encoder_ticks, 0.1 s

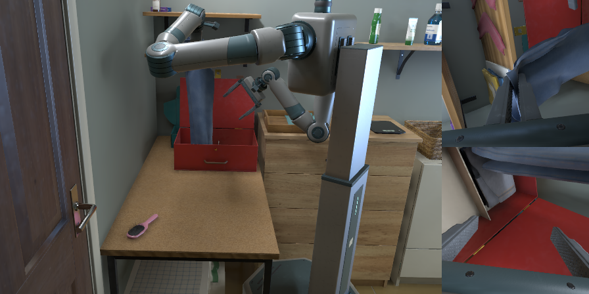R joints -2 -6 -23 141 -17 -93 -83, 508 -100 1081, 74 6 -67, 67 6 74, 128. L joints 75 46 -57 125 72 -57 -67, 614 50 1394, 49 -72 -48, -27 40 -88, 12. Torso joints 928. Base. Camera -532 1492 1548, 54 -77 -34, -81 -58 2
2025,1985,1790,3648,1851,988,1100,128,2906,2567,1401,3470,2864,1399,1290,12,928,0,0,2048

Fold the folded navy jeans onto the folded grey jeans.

2025,1985,1790,3648,1851,988,1100,128,2898,2561,1399,3466,2853,1407,1292,3,928,0,0,2048
